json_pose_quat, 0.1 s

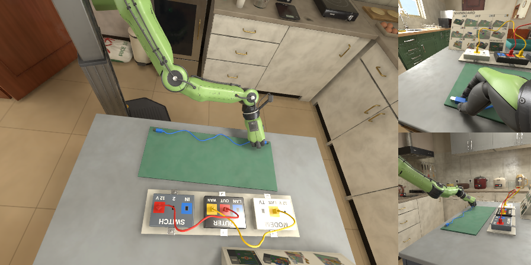R 479 -680 872, 48 -23 -85, -43 -90 0, 4, tips 15 30 125, 17 55 127, 7 44 74, -10 41 66. Base. Camera 13 -884 1538, 28 43 -86, 92 -36 12
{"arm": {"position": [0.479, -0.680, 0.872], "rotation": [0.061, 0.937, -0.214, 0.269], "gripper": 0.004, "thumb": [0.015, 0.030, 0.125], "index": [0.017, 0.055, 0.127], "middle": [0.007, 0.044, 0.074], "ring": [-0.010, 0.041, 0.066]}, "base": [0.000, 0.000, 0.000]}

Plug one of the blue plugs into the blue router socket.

{"arm": {"position": [0.480, -0.680, 0.876], "rotation": [0.064, 0.942, -0.202, 0.261], "gripper": 0.000, "thumb": [0.016, 0.043, 0.122], "index": [0.018, 0.044, 0.122], "middle": [0.007, 0.044, 0.071], "ring": [-0.010, 0.041, 0.064]}}
